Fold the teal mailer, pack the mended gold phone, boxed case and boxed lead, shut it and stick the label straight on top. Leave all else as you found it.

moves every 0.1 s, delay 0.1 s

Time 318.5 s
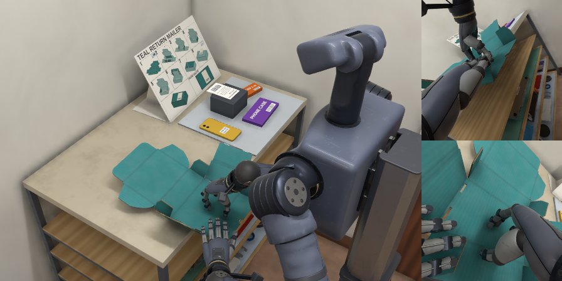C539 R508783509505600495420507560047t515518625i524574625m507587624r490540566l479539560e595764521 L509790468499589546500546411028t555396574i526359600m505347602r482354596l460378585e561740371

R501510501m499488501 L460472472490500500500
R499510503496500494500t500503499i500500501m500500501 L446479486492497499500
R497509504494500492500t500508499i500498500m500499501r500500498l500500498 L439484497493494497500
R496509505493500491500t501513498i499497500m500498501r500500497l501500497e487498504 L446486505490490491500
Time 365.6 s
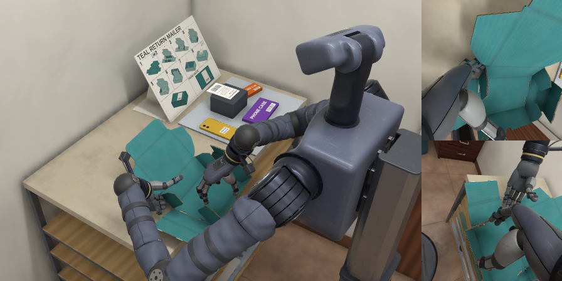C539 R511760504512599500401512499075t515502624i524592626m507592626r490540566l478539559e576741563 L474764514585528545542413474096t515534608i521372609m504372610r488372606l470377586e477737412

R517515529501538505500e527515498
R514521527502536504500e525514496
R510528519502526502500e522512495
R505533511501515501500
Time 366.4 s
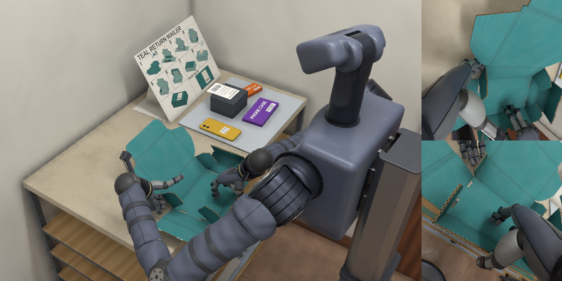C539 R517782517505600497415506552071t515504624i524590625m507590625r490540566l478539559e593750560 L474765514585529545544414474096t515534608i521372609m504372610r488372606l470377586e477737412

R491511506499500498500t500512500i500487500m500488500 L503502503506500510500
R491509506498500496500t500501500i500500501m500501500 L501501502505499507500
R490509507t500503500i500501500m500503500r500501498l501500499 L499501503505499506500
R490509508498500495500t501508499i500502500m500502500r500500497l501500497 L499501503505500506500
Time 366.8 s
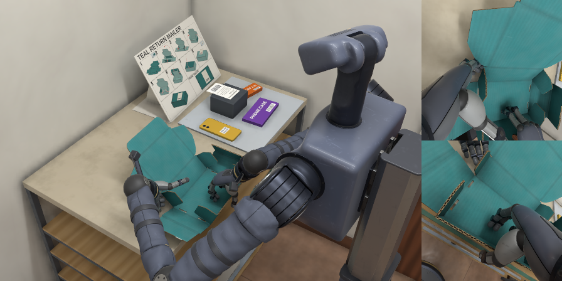C539 R512784519505600496415506552049t515513624i523575624m506579624r490540566l479539559e592750559 L475766515579537548555424467096t515534608i520372609m504372610r488372606l470377586e479738408

R489508508497500493500i500503501r500500497 L500502501505499508500
R489507509496500492500t501514499i500498501m500495501r500500497l501500497 L501503500506498510500i502501500
R489507509496500491500t500512499i500498501m500495501r500500497 L501503500507498510500
R489506509496500491500t500510499i501499501m500495501r500500497l501501498 L501504501507498510500
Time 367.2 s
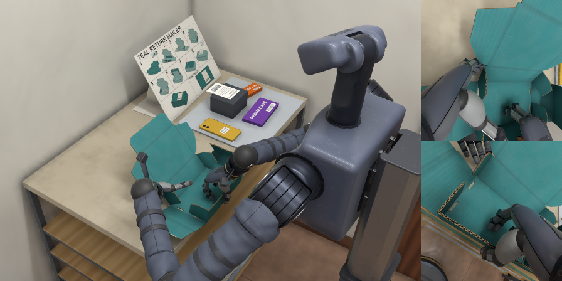C539 R508784521511599492415514551033t516522624i522568623m506572623r490540562l479539556e589749560 L476767515574542553565433463096t515534608i521372609m504372610r488372606l470377586e481739405

R489506509496500492500r500500497l500500498 L501505501507498510500
R488505509496500493500t500508499i501505502m500501502l500500498 L501505501507497510500i500501501
R488505509496500492500t500506499i501507502m500504502r500501497l500501498 L501505501507497510500
R489505509496500492500t500505499i501508502m500505502r500501499l500501499 L501506501507497510500
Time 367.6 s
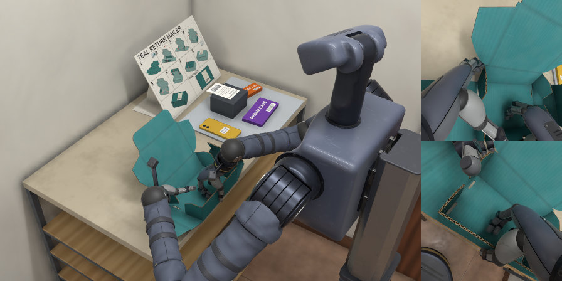C539 R504784524520597487417524550032t516518624i523563623m506568623r490540559l479539553e583747559 L476768516565547560575449459096t515534608i522371608m504372610r488372606l470377586e485741400

R493505506t500505499i501509502r500502500l500501501 Li499503503
Rt500504500m500505503r500501502l500500502 Li499504503
Rt500504500r500500503l500500503 L500502502500500500500
Rt500503500 L501502501i499505503
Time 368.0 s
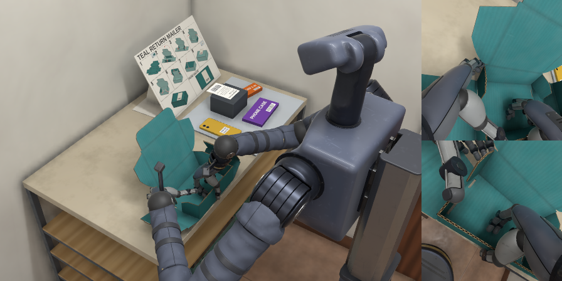C539 R502783526524596486418528550035t515517624i523564623m506569623r490541560l479540554e580746559 L476769516560549564580457458096t515534608i522371608m504372610r488372606l470377586e488742397

Ri501509503r500499502l500499502 Li499505503
Rr500499502l500499502
Rt500503500 Li499505503
Rm500505502r500500502 Li499505503
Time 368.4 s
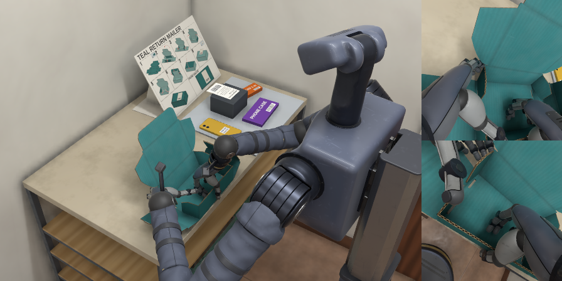C539 R502783526524596486418528550035t515517624i522564623m506569623r491540563l478539557e580746559 L476769516559549564580457458096t515534608i521371608m504372610r488372606l470377586e488742397

R501507501l501500501 L501503502499501499500
R502508500498500497500 L504504503499502499500i499505503
R503509500 L509508501503502504500
L516514498510499514500
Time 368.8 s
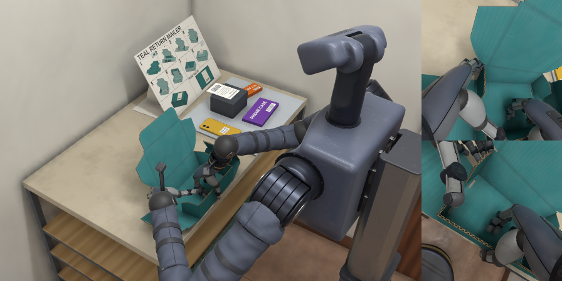C539 R502783525523596485417528549035t515516624i522564623m506569623r491540564l479539558e580746559 L477771516559549564581460456096t515534608i520372609m504372610r488372606l470377586e489743396

L518516497514497520500
Rl500500501 L514515498513499518500
Rm500505502 L507513501509500513500i500505503
L502510502505500508500
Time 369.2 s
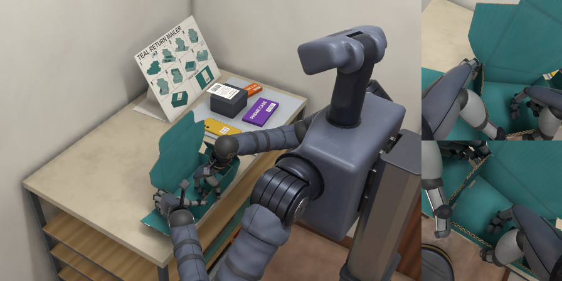C539 R502783525523596485418528549035t515517624i522565623m506569623r491540564l479539559e580746559 L481775515544550575589491454096t519536607i519373609m504372610r488372606l470377586e502748391

L502509502502501505500t495498501i502504503
L503509502i503503503
Li504503503
Lt491497502
Lt489496502i504503502
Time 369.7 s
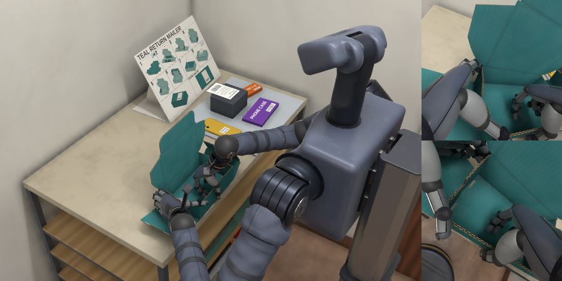C539 R502783525523596485418528549035t515517624i522565623m506569623r491540564l479539559e580746559 L481775515543550575588493454096t523536607i519373610m504372610r488372606l470377586e501748390

R502507500e499498501 Lt488496502i504503502
R503503500 Lt487496502
R503496500 Lt486495502i504503502
R503488500 Lt485495502
R504472501499499498500r499500501 Lt484494503i504503502
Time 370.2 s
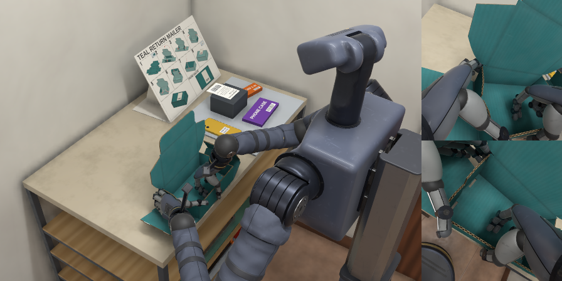C539 R503782525525596485418529549038t515518624i523569625m506573624r491540564l479539559e580745560 L481775515543550575588493454096t522536607i521373610m504372610r488372606l470377586e502748390

R507453503498496497500i500502500r500500502l500500501 Lt483493503
R510447509499489500500i500494499m500496500 Lt482493503i502502501
R512453517500480505500r500500501 Lt481492503i501502501
R515465526500470511500i500495500m500496500 Li500502501
